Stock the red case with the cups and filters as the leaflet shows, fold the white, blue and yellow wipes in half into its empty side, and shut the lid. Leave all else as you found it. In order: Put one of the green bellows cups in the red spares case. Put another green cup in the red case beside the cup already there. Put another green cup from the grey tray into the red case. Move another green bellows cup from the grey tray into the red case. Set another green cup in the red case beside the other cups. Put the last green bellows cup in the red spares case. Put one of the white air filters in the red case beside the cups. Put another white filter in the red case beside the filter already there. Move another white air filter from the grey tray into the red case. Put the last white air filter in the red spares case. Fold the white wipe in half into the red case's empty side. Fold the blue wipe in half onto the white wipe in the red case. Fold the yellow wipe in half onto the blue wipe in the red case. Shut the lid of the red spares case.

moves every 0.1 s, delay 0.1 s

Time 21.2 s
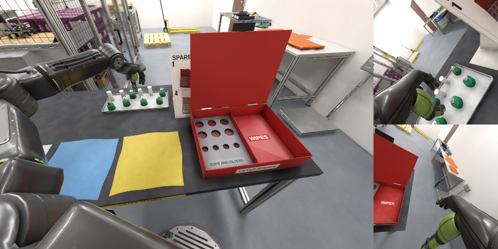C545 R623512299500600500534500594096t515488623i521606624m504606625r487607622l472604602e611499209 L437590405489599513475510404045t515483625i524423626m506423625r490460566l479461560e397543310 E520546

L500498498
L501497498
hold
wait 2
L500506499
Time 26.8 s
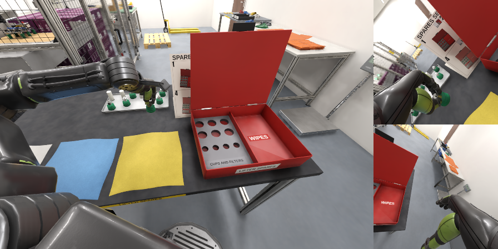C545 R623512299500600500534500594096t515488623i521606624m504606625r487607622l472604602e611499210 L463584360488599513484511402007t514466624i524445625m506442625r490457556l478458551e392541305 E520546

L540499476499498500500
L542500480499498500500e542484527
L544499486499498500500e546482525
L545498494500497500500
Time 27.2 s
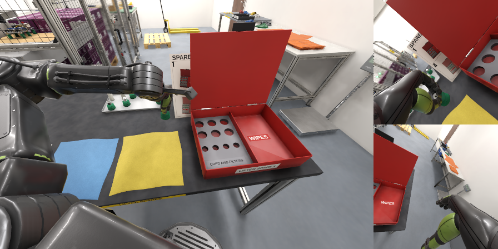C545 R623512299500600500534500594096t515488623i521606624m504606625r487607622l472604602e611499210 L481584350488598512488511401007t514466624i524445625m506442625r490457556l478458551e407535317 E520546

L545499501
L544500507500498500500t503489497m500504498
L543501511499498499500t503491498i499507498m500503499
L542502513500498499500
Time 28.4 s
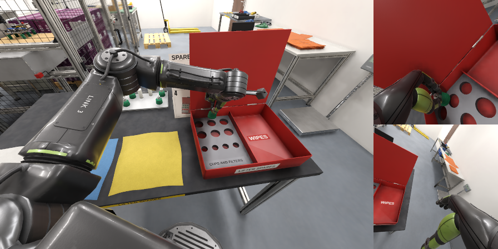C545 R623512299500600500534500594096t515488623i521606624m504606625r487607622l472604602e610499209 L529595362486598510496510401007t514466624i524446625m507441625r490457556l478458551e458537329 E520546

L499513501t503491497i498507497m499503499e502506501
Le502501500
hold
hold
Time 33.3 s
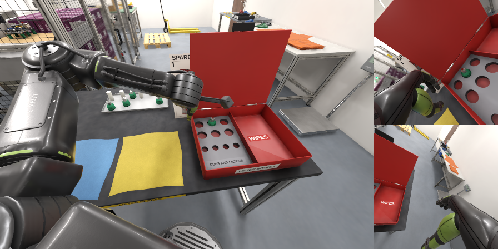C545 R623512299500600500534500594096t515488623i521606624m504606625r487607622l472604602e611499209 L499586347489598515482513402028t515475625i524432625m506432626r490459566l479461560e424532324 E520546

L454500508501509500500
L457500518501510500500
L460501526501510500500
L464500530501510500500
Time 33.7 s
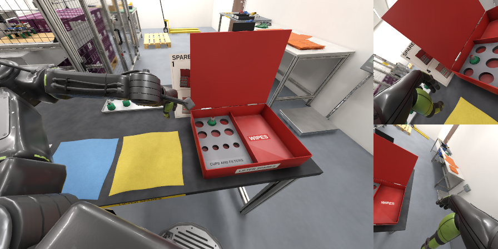C545 R623512299500600500534500594096t515488623i521606624m504606625r487607622l472604602e611499210 L481586350492598518468515406028t515475625i524432625m506432626r490459566l479461560e400538312 E520546

L468501534501510500500e474511475
L473501537502509499500e485505483
L479501540502508499500e494504493
L485502543501508500500e501502502
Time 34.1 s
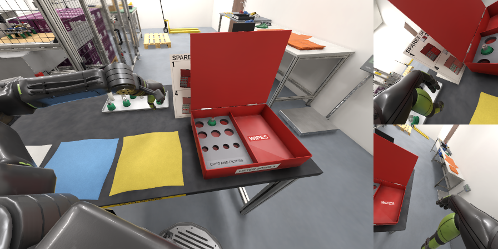C545 R623512299500600500534500594096t515488623i521606624m504606625r487607622l472604602e611499210 L467587365496598520455516412028t515475625i524432625m506432626r490459566l479461560e388544302 E520546

L491504544501507500500
L494507544502506500500
L495510543501506500500
L496511542501505499500
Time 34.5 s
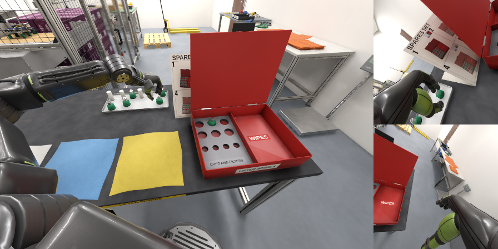C545 R623512299500600500534500594096t515488623i521606624m504606625r487607622l472604602e611499210 L462589385498598522446518418028t515475625i524432625m506432626r490459566l479461560e391544305 E520546

L497510537501503499500
L498510531501502500500
L499507524501502500500
L500505518
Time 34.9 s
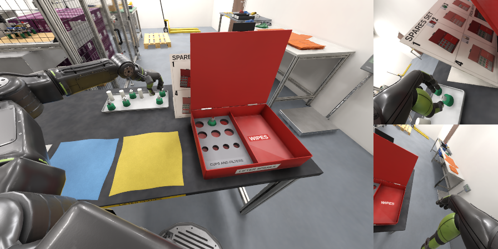C545 R623512299500600500534500594096t515488623i521606624m504606625r487607622l472604602e611499209 L460594401500597523442518421028t515475625i524432625m506432626r490459566l479461560e399545312 E520546

L500503510
hold
L500499499
L500498499
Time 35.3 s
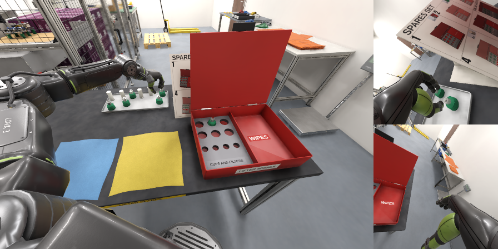C545 R623512299500600500534500594096t515488623i521606624m504606625r487607622l472604602e611499209 L460596407500597523441519422028t515475625i524432625m506432626r490459566l479461560e402546315 E520546

Lt500502500i500498500m500498500e501496500
L500504500t500504500i500496500m500496500
L499512502
L499518502
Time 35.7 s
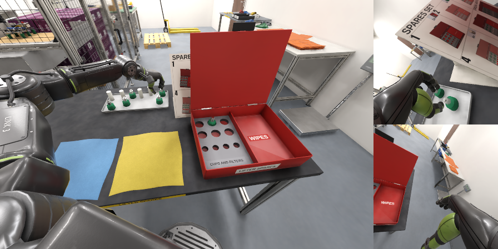C545 R623512299500600500534500594096t515488623i521606624m504606625r487607622l472604602e611499209 L460597407500597523441519422033t515477625i524429625m506429626r490459566l479461560e402545315 E520546

L499520501
L500519500
L500517499
L500510499
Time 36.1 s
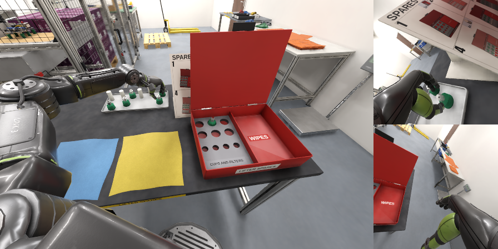C545 R623512299500600500534500594096t515488623i521606624m504606625r487607622l472604602e611499209 L460606408500597523441519422036t515479625i524428625m506428626r490459566l479461560e404549316 E520546

hold
hold
Lt500496500i500502500m500503500
Lt500494500i500505500m500506500
Lt500494500i500505500
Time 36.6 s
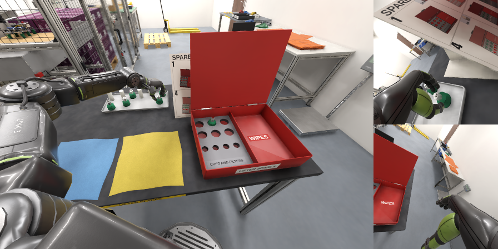C545 R623512299500600500534500594096t515488623i521606624m504606625r487607622l472604602e611499209 L460608408500597523441519422033t515477625i524429625m506429626r490459566l479461560e404550317 E520546

Lt500495500i500505500m500506500
Lt500495500i500505500m500506500
Lt500495500i500505500m500506500
Lt500496500i500505500m500506500
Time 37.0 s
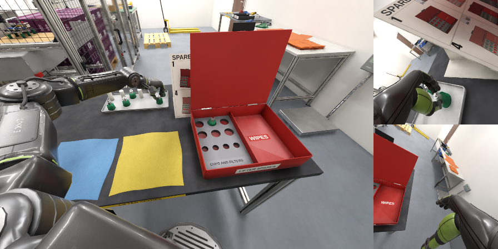C545 R623512299500600500534500594096t515488623i521606624m504606625r487607622l472604602e611499209 L460608408500597523441519422019t515470625i524436625m506437626r490459566l479461560e404550317 E520546

Lt500495500i500505500m500506500
Lt500500499i500505500m500501499
Li500506500
Li500506500
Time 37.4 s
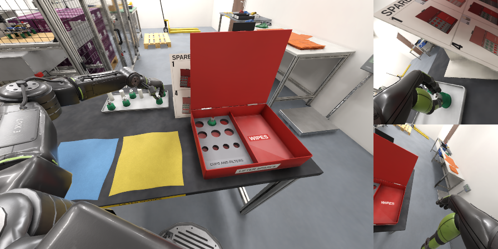C545 R623512299500600500534500594096t515488623i521606624m504606625r487607622l472604602e611499209 L460608408500597523441519422013t515469625i524442626m506440626r490459566l479461560e404550317 E520546

Li500506500
Lt500498500i500501499m500501499
Lt501493499i499502499m500503499r500500499l500500499
Lt501491498i499502498m500504499r500500497l501500497
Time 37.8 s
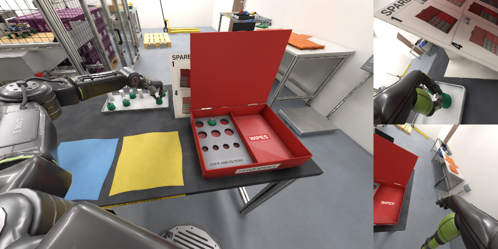C545 R623512299500600500534500594096t515488623i521606624m504606625r487607622l472604602e611499209 L460608408500597523441519422012t515470624i524446626m506440625r490459566l479461560e404550317 E520546

Lt501491498i499504499m500504499
Lt501491497i499505498m500505498r500500497l501499497
Lr500500497l501499497
Lt501490498i499505498m500506498
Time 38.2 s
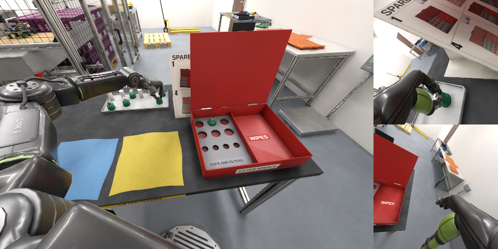C545 R623512299500600500534500594096t515488623i521606624m504606625r487607622l472604602e611499209 L460608408500597523441519422009t515467624i524446625m506441625r490460562l479461556e404550317 E520546

Lm500505498r500500497l500500498
L500493499
L500484498r500499497l500500498
L500474498
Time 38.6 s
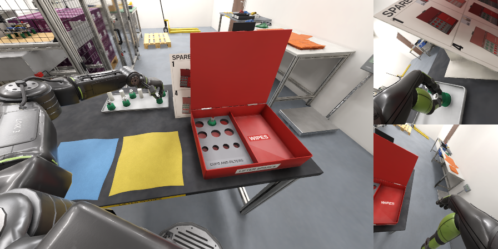C545 R623512299500600500534500594096t515488623i521606624m504606625r487607622l472604602e611499209 L460606408500597523441519422008t515467624i524446625m506441625r490460559l479460554e404550317 E520546

L500468497e499487499
L501466489r499499498l500499499
L502468478500498500500
L503474467500496500500
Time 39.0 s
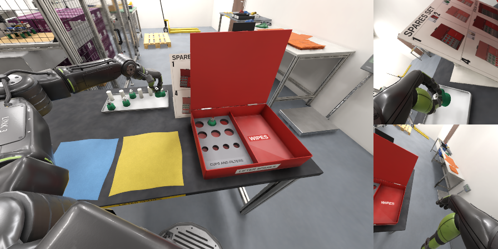C545 R623512299500600500534500594096t515488623i521606624m504606625r487607622l472604602e611499209 L460593405500597523441519421008t515467624i524446625m506441625r490458557l479460552e402545315 E520546

L504481460500495500500t501489496i499506498m500505498r500499499l500499499
L504487456500495500500t501488496m500506498
L504491455500494500500t501487495
L505493455499494500500i498506498m499507497
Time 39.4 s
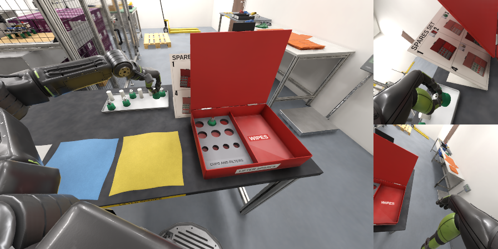C545 R623512299500600500534500594096t515488623i521606624m504606625r487607622l472604602e611499210 L462586388499597524447520417007t515466624i524447625m507441625r490457556l478458551e393543307 E520546

L506495455499493500500t501487496i498507498m499508497
L510496455500492500500e494498492
L516497456500491500500e500494499
L523498459499491500500
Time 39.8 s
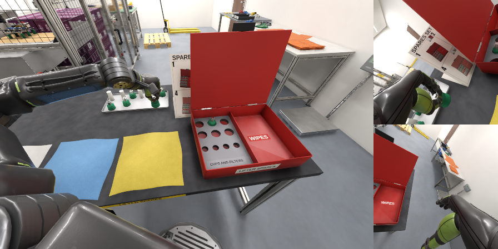C545 R623512299500600500534500594096t515488623i521606624m504606625r487607622l472604602e611499210 L465584369496597524457520412006t515466624i524447625m506442625r490457556l478458551e388544301 E520546

L528499463499491501500
L532499467499491500500
L536499470499491500500
L540499475499491500500e547480534
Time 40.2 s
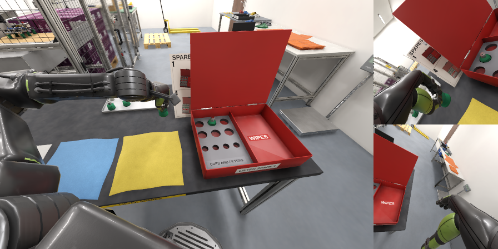C545 R623512299500600500534500594096t515488623i521606624m504606625r487607622l472604602e611499210 L477584353493597523470520407006t515466624i524448625m506443625r490457556l478458551e395539308 E520546

L542500481499491500500e555481533
L544500491499491500500e559484529
L545500501499492500500e558488523
L544499508500494500500i498505498m500506497
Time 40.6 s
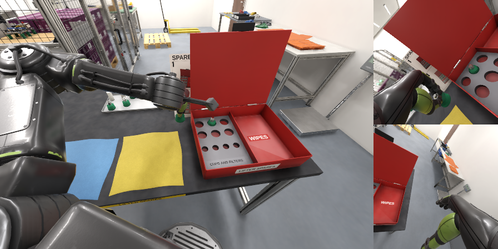C545 R623512299500600500534500594096t515488623i521606624m504606625r487607622l472604602e611499210 L496584348490597521483519403006t515466624i524448625m506443625r490457556l478458551e417532322 E520546

L543499510500495500500t500490497i499503499m500504498
L542500511500495500500m500505498
L542501512500495500500
L542501513500496499500i499504498
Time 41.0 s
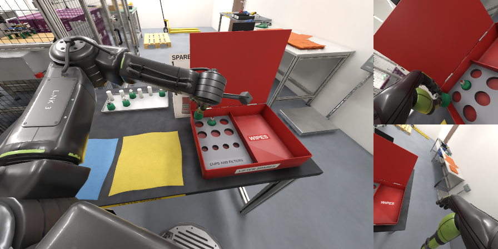C545 R623512299500600500534500594096t515488623i521606624m504606625r487607622l472604602e611499210 L515584353487597520491518402007t515466624i524447626m506442625r490457556l478458551e440530328 E520546

L542502513501496499500t501489497i498505498e545503500
L541502514501496499500t501487496i498506498m500507497e545503497
L541504515500497500500t501486496e545507495
L535510515500498500500e540510494
